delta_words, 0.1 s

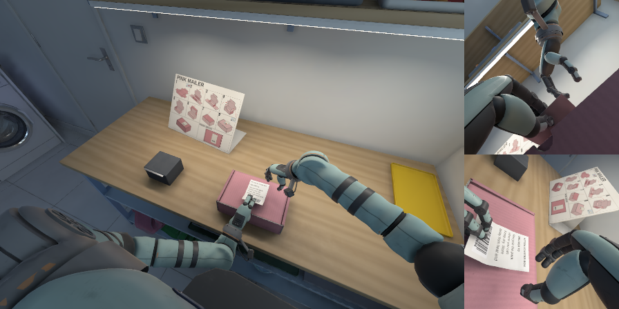R 145 568 388, 0 100 0, -58 0 82, 37, tips 13 15 104, 17 64 105, 3 64 105. L 67 602 338, 44 37 82, -17 93 -33, 0, tips 13 -35 103, 17 -43 105, 3 -43 104. Base. Head 27 46. Camera 1503, -1 73 68, 100 1 0

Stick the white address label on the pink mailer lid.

R left 30 down 14 away 8 tipaway 0t500500500i500500500m500500500 L right 0 tipaway 0t500485493i500514494m500503498 B500500500
